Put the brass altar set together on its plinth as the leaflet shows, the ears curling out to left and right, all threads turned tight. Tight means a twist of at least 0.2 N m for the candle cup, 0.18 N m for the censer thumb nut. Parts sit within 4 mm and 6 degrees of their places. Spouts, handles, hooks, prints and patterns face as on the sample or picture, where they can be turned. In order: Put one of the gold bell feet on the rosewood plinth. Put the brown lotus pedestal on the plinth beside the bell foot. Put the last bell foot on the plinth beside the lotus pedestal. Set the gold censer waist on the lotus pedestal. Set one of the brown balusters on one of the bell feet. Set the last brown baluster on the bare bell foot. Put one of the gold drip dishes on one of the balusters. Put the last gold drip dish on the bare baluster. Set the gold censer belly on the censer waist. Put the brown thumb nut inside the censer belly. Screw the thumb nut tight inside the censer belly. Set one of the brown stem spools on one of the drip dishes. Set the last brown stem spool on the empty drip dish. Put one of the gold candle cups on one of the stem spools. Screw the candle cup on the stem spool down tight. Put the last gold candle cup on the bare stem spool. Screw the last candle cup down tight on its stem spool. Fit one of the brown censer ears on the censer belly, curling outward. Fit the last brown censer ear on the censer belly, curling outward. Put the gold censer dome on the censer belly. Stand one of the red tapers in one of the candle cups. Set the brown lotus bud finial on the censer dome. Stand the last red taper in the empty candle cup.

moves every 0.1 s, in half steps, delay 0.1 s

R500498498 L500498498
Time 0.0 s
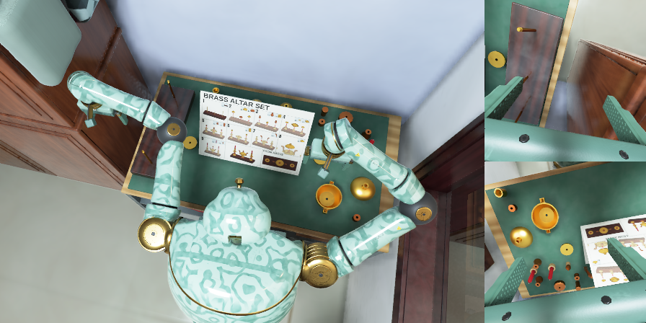C569 R556772350500600500402500520110e610742307 L376786400500600501402500520110e438759374

B500502496
B499509485
B499518471
B499526457
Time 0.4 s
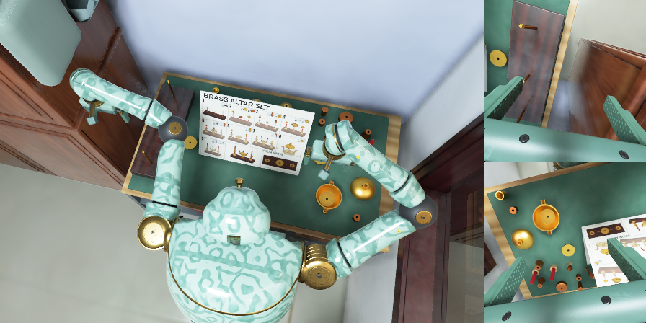C569 R557772348500600500403500523110e609742305 L379786404500600501403500523110e439759375

B499533445
R500500500 L500500500 B500539436
B500543430
B500544427
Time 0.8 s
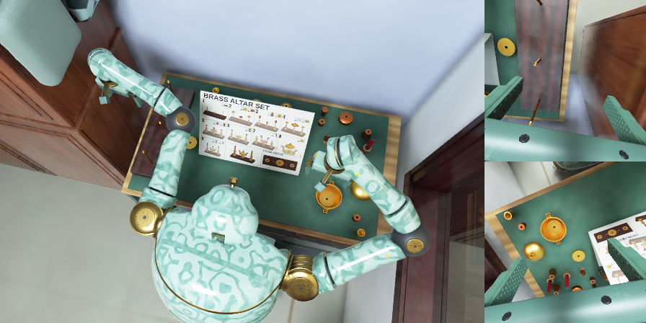C569 R557772337500600500408500539110e602742287 L390786423500600501408500539110e445759383

B499543428
B499541432
B500537439
B500531448
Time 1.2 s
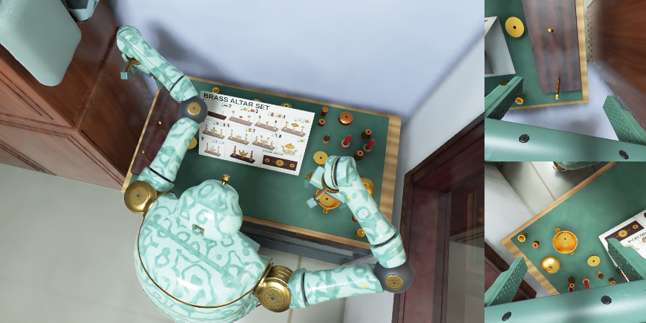C569 R554772324500600500418500558110e587742265 L409786443500600501418500558110e454759393

B499524460
B499516474
B500507489
hold
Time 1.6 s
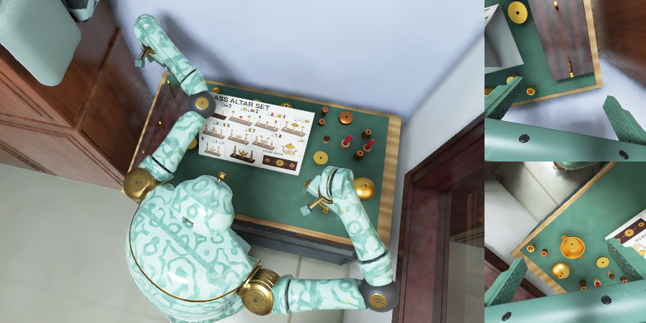C569 R551771318500600500425500566110e577742254 L420786451500600500425500566110e461759398

hold
hold
hold
hold
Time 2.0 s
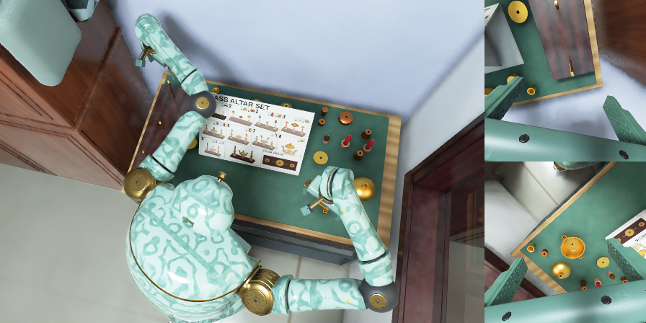C569 R551772318500600500425500566110e576742254 L420786451500600501425500566110e461759398

hold
hold
R500510500e500504500 L500510500e503514505
R501524502e503516501 L501526502e507534510
R502534503e507528503 L501534502498500501500e509542513
